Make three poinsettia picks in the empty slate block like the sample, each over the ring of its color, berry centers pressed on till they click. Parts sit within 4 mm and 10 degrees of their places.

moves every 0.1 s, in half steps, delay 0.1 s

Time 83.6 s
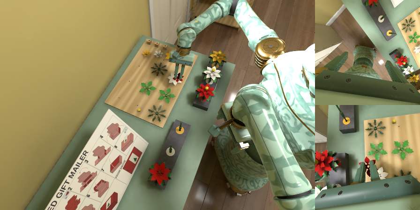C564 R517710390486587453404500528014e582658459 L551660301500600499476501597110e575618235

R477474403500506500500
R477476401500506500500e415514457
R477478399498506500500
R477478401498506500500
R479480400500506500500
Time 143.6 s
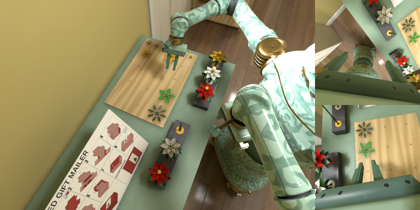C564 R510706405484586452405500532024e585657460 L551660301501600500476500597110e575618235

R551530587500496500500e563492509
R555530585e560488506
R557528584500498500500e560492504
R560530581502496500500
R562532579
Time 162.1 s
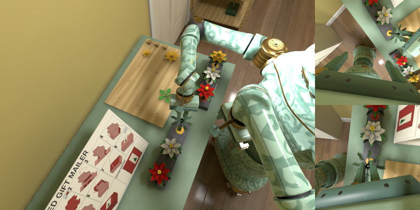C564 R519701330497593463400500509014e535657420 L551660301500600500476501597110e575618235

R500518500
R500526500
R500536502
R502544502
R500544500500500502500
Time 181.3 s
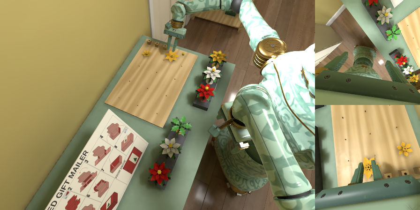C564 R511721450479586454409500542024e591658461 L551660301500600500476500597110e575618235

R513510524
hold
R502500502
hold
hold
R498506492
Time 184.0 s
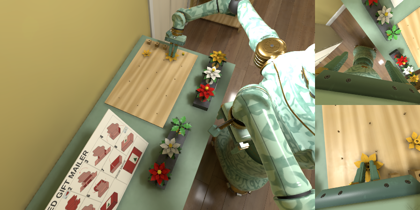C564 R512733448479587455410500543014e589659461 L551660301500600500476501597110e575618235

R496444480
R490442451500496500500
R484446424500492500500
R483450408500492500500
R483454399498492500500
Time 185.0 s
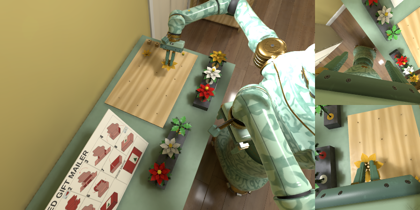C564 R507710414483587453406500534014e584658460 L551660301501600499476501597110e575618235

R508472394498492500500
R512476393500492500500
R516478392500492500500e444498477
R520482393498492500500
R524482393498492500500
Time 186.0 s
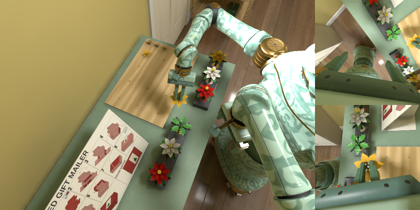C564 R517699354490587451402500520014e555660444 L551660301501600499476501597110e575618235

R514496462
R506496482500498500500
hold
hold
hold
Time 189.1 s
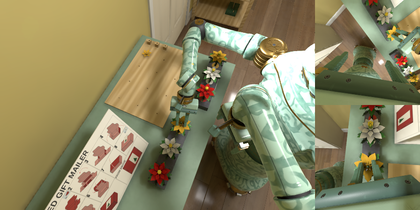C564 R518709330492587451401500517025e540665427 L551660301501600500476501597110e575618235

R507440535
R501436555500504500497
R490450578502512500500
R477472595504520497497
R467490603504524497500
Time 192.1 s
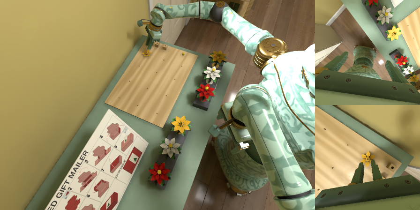C564 R477723457466593486463500593022e566662452 L551660301500600500476501597110e575618235

hold
hold
R495508497
R489520496
R484532493
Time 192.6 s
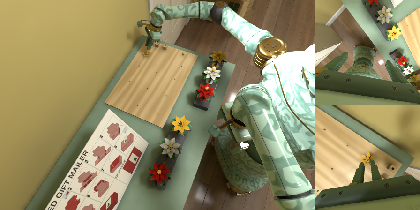C564 R476724457465593486463500593019e566663452 L551660301500600500476501597110e575618235

R482536492500500500503
R486532493
R493522497
R498516500
R500514498
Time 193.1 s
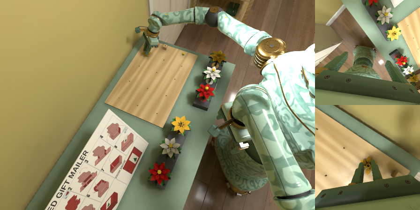C564 R473733456466593486463500593022e561666448 L551660301500600500476501597110e575618235

hold
hold
R500502502500500500496
hold
R502502500500500500496
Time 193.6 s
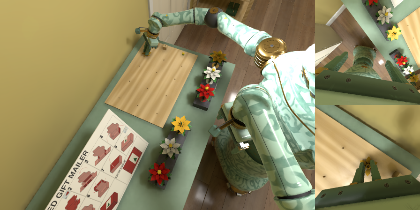C564 R472734456465593486463500593018e560667448 L551660301500600500476500597110e575618235

R502502500
R500500500500500500496
R500492500
R502480500500500500496
R503462495
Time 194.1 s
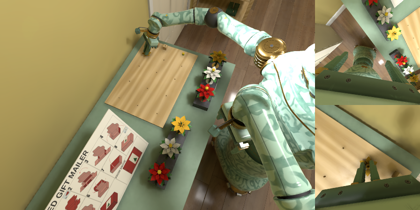C564 R472733456465593486463500593014e560667448 L551660301501600500476501597110e575618235

R507450486
R518446461
R530450437
R536456421
R539462412
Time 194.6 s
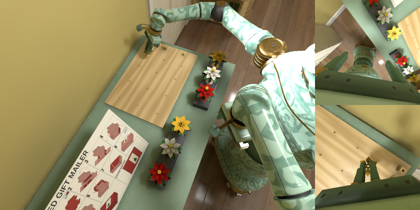C564 R477721445465593487463499593014e567662452 L551660301501600500476501597110e575618235

R540466408
R541468405
R542472407
R540472408
R540472408
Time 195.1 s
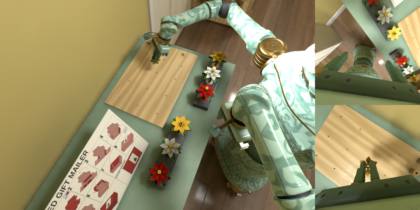C564 R488712421465593487463500593014e574660456 L551660301501600500476501597110e575618235

R541474405
R541476405
R541478405e473494487
R541478405e466492483
R541480405e461492480
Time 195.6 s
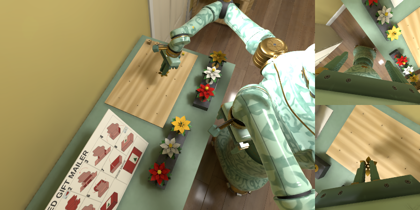C564 R499706396465593487463500593014e571659454 L551660301501600500476501597110e575618235

R541482405500498498500
R541484405
R541486405
R543486403
R543488403
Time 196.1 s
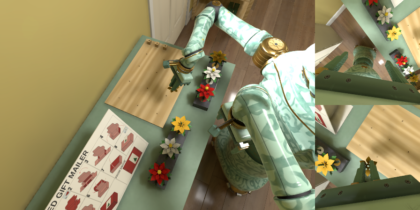C564 R511701370466593486463500593014e557657446 L551660301501600499476501597110e575618235

R541490405e433488436
R543492405e435482426
R542494407500498500500
R541494412
R537496423
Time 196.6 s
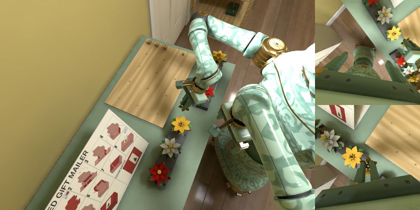C564 R522699345466593486462500593014e539654427 L551660301500600499476501597110e575618235

R527498443
R517498466498500500500
R507498486
hold
R500500500
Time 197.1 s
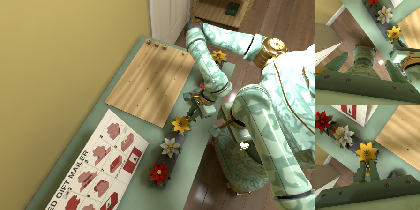C564 R527699334466593486462500593014e532653413 L551660301500600500476501597110e575618235

hold
R500498500
R489500496
R476502491
R462504486
R455504483
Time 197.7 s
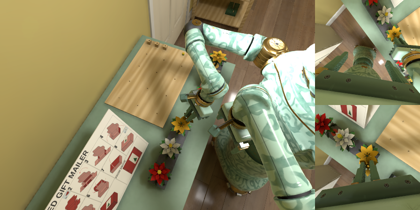C564 R523699333466593486462500593014e532653412 L551660301500600500476501597110e575618235

R467508487
R482510492
R493512497
R498516500
R500520500
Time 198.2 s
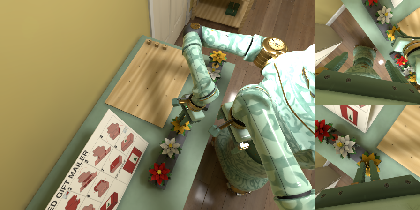C564 R517702330466593486462500593014e531655410 L551660301500600500476501597110e575618235

R502520500
R502518502
R502514502
R500508500
hold
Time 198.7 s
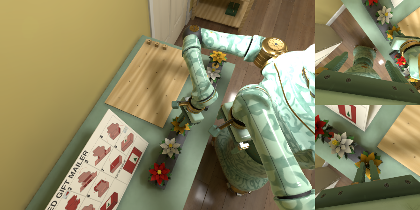C564 R517707330466593486462500593014e531658410 L551660301500600500476501597110e575618235

hold
hold
R502500500500500500510
hold
hold
hold
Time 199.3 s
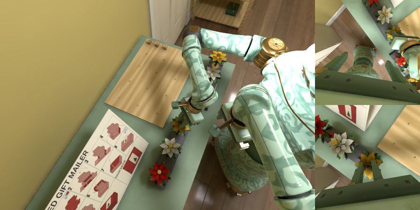C564 R517707330466593486462500593024e531658410 L551660301500600500476501597110e575618235

R502494502
R507482505
R516460507
R525436511
R521432530500496500500
R505446560500490502500
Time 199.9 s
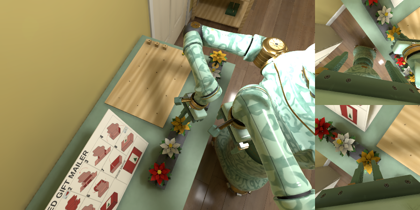C564 R520699332466593486462500593024e532654411 L551660301501600500476501597110e575618235

R487468584500486502500
R475490595500484502500
R472502598498482502500
R474506601498482502500
R479510603498482502500
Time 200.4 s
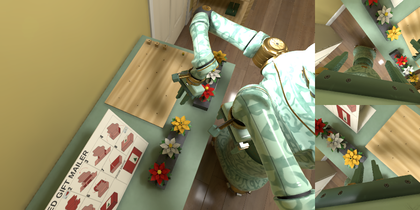C564 R516692353466592480450500587024e545653434 L551660301500600500476500597110e575618235

R481510602498480502500
R485512603500480502500
R489516602498480502500
R495518601498480502500
R499520602498480502500
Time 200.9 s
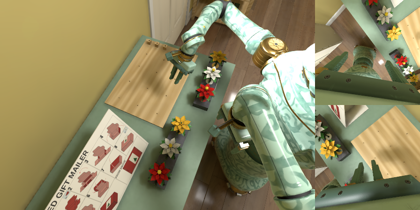C564 R511696381469591472435501576024e570657454 L551660301500600500476500597110e575618235

R503522602498480502500
R507526601498480502500e574504521
R513528599498480502500e567506517
R519530600498480502500e564502511
R523530597498480502500e553500507
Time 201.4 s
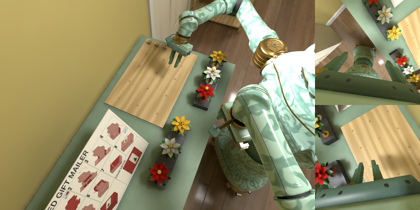C564 R512702408473589465422501563024e591658461 L551660301501600500476500597110e575619235

R528536594498480502500e546504505
R530538592498478502500
R536538591498478502500
R539540590498480500500
R543540587498480500500
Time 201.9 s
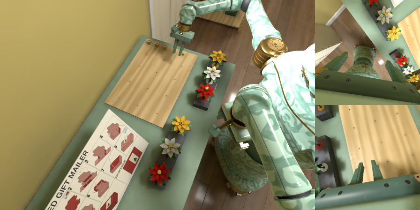C564 R519712434478588457412500547024e603658462 L551660301500600500476500597110e575618235

R544540581500482500500
R543538577500484502500
R535530560500486502500
R522520538500490500500
R512512520500494500500
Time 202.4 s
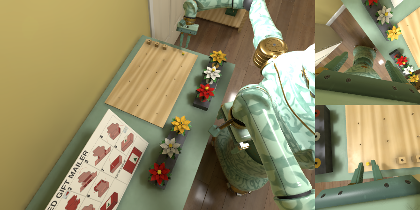C564 R530722455484587453405500532024e606657462 L551660301500600500476500597110e575618235

R506504507
hold
hold
hold
R498508492e498510500
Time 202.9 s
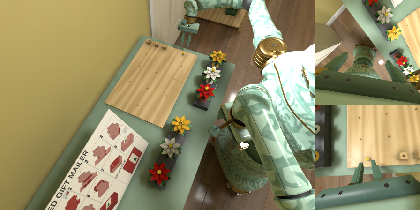C564 R531724458485587452405500530024e605657462 L551660301500600500476501597110e575618235

R495518485
R493528475
R492534471
R495532478
R498524488
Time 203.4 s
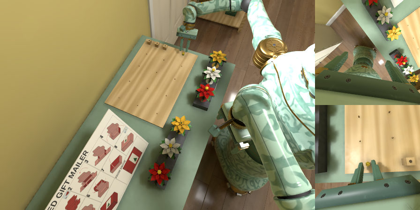C564 R529731453485587452405500530024e604659462 L551660301500600500476501597110e575618235

R499518496
R500514500
R502508500
hold
R502500500
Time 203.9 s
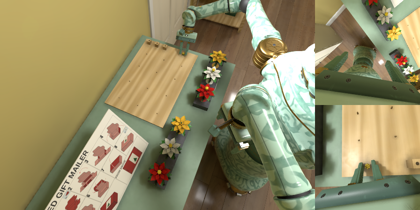C564 R529735452485587452405500530024e602660462 L551660301500600500476501597110e575618235

R502500500500500500487
hold
R500498500
hold
R500496500500500500493
R500488500500500500493
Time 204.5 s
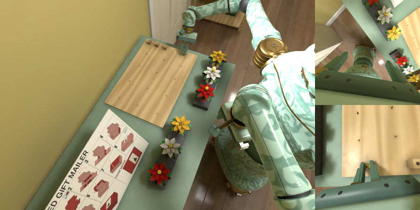C564 R529735452485587452405500530014e602660462 L551660301500600500476501597110e575618235

R502476500500500500493
R499460494
R492446481
R478444456
R465450430e488504501
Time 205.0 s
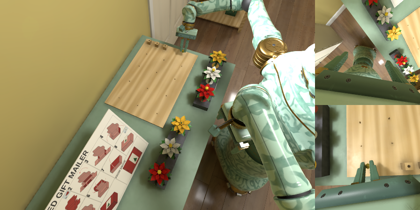C564 R528725449485587453405500530014e604658462 L551660301500600500476501597110e575618235

R457456413
R456460407
R461464404
R465464401
R471466400498498500500
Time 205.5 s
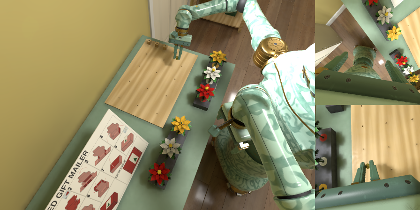C564 R517714425486587453405500530014e597658462 L551660301501600499476501597110e575618235

R474468397
R480470396
R486472395
R490476394
R494478393
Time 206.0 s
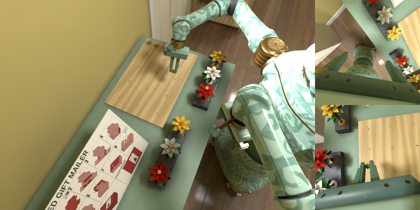C564 R512706396486587452404501529014e583658459 L551660301500600499476501597110e575618235

R502480391
R506482392
R512484391
R514486391e430494460
R518490392500498500500
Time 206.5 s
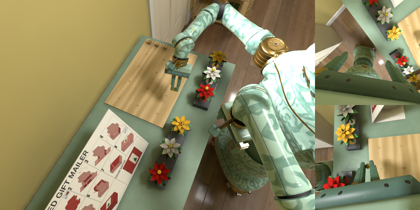C564 R513702367486587452404501529014e566658452 L551660301500600499476501597110e575618235

R523492395
R526492400
R526494411
R519496435
R512498461
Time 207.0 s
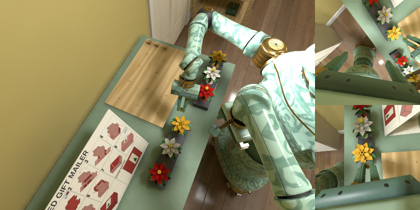C564 R519700341487587453404501528014e548657437 L551660301500600500476501597110e575618235

R506498482
hold
hold
hold
R498500490
R495502478
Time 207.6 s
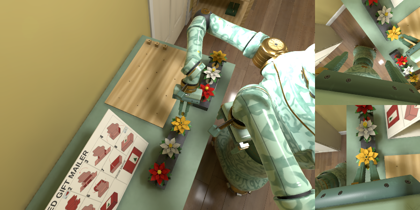C564 R520700337487587452404501528014e544657433 L551660301500600500476501597110e575618235

R493502469
R493504467e480494472
R495508475
R498512488
R501514496
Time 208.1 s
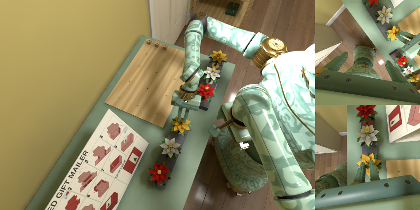C564 R518702330487587452404501528014e540657427 L551660301500600500476501597110e575618235

R502514500
R500514500
R500514500
R500512498
R502514498
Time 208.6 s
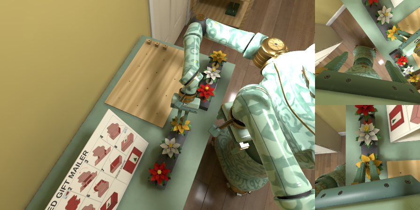C564 R518705329487587452404501528014e539659427 L551660301500600500476501597110e575618235

R502518498
R500522500502500500500
hold
hold
hold
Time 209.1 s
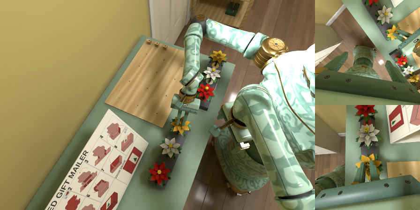C564 R518706329485586451404499528014e539659427 L551660301500600500476500597110e575618235

hold
R502514502
R503508504
R503502504
R503494504
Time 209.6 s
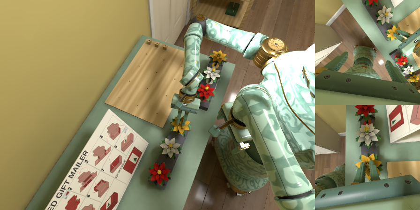C564 R518706329486586451404500528014e539659427 L551660301500600500476501597110e575618235

R502490502
R502486500
hold
hold
hold
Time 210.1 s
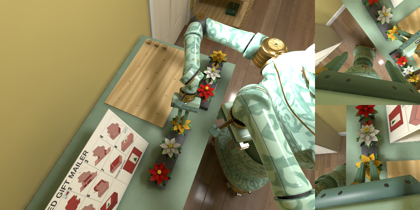C564 R518704330486587452404500528014e539658427 L551660301500600500476501597110e575618235

R500504500500500500509
R500506502
R502508502
R502508500500500500509
R502504500500500500509
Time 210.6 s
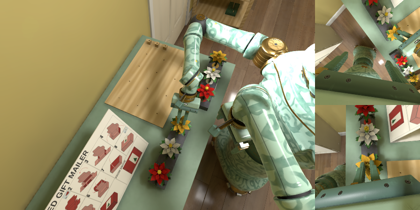C564 R518705330486587452404500528015e539659427 L551660301500600500476501597110e575618235

R500500500500500500510
hold
hold
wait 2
R502500500500500500497
R502500500500500500496
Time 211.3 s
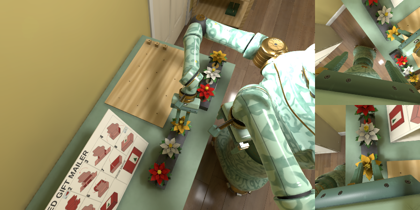C564 R518706330487587452404500528025e539659427 L551660301500600500476501597110e575618235

hold
R500498500500500500497
hold
hold
hold
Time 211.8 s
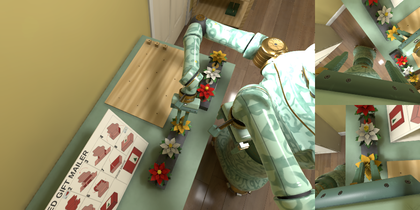C564 R518706330487587452404501528018e539659427 L551660301500600500476501597110e575618235

R502500502500500500508
hold
hold
hold
R500494502
R504484507
